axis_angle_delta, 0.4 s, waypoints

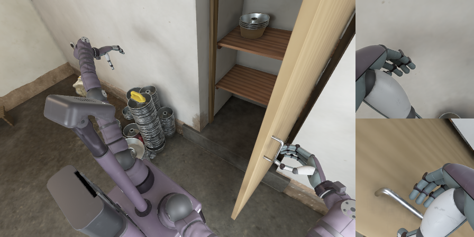R 412 -422 1062, -8 99 -13, 100 8 1, 54, tips 15 8 139, 21 77 141, 4 77 141, -13 77 136, -28 80 121. L 495 730 1064, 44 -6 -90, -90 -8 -44, 114, tips 15 24 137, 21 -109 141, 4 -109 140, -13 -110 136, -28 -111 118. Camera -75 -432 1710, 45 51 -73, 65 -75 -11

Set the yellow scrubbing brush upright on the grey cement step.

right position: -4.5 -4.9 0.0; rotation: 0.01 0.17 0.99 0.1; gripper: 5.5; thumb: 0.0 0.0 0.0; index: 0.0 0.0 0.0; middle: 0.0 0.1 0.0; ring: 0.0 0.0 0.0; little: 0.0 0.0 0.0
left position: 0.0 0.0 0.0
